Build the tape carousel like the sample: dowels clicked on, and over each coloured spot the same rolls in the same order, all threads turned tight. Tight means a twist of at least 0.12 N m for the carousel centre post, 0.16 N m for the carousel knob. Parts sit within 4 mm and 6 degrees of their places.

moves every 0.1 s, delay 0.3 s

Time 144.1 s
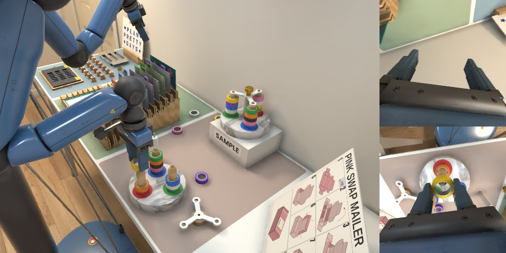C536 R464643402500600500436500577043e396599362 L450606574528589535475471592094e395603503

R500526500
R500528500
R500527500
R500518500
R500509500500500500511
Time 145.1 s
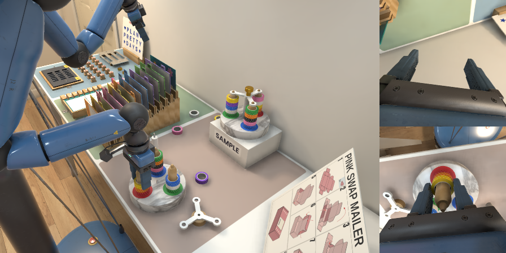C536 R464662401500600500436500577043e395599362 L450606574528589535475471592094e395603503

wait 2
R500486500
R500470500
R501459502
R504454505500499500500
R513462515502497499500
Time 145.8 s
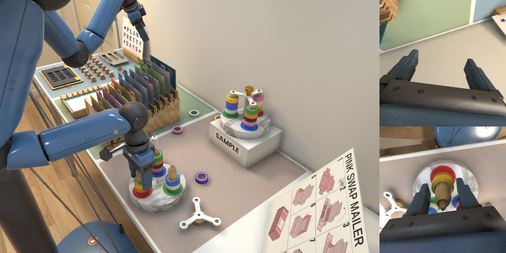C536 R464657402500600500436500577054e395598362 L450606574528589535475471592094e395603503

R522476526503494499503
R529491535503492499500
R532502540504492498500
R534507541505491498500
R533508541505491498500
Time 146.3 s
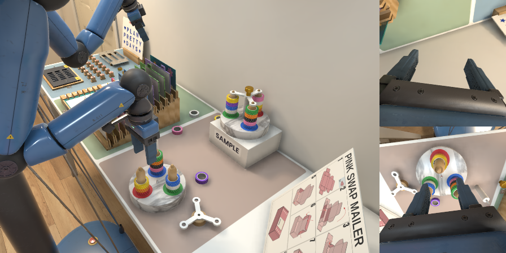C536 R471639410502600503431499573055e409606367 L449606574528589535475471592094e395603503

R532507541505491497500
R531507542505491497500
R529508543505491497503
R527508545505491497500
R524508547505491498500
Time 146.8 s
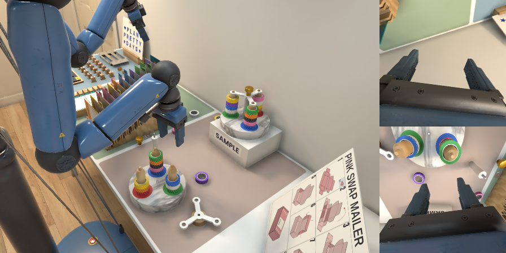C536 R489643433504599512420496560057e430611381 L450606574528589535475471592094e395603503

R520508549505491498500
R516507550505491497500
R512507551505491497500
R508508551505491497500
R505508552505491497504
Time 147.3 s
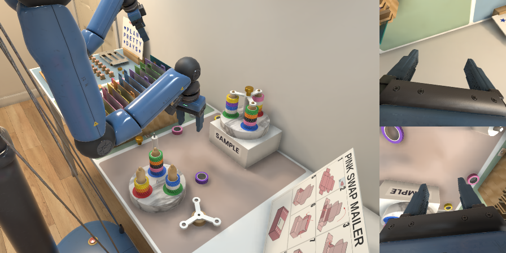C536 R503648459505598521411495545060e445611395 L450606574528589535475471592094e395603503

R502507552505491497500
R500507552505491498500
R499508552505491498500
R499508552505491497506
R499510551506490497500
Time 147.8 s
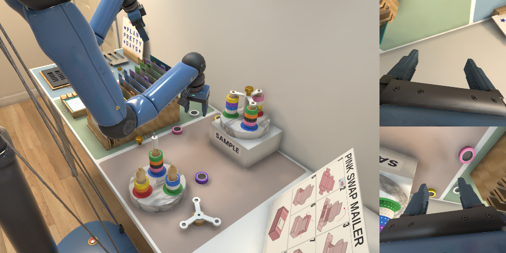C536 R506652488506595530404497528060e455606410 L450606574528589535475471592094e395603503

R499513548506490497500
R499522537504493498500
R499531526
R500533513
R500529504
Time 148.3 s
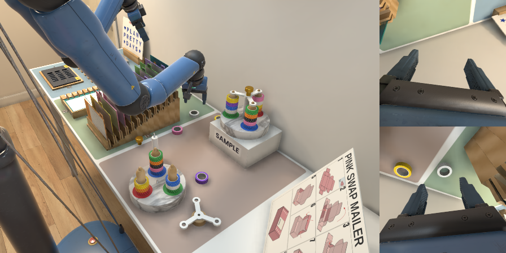C536 R506658516504592539401500511066e462598426 L450606574528589535475471592094e395603503

R499518499
R499506498
hold
hold
R500509500500500500493
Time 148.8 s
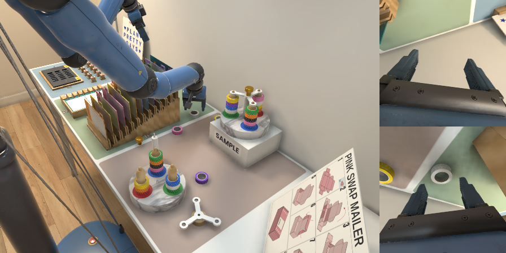C536 R506671521504592540400500509066e464594432 L450606574528589535475471592094e395603503

R500516500500500500490
R500513500
R500507500
R500503500
hold
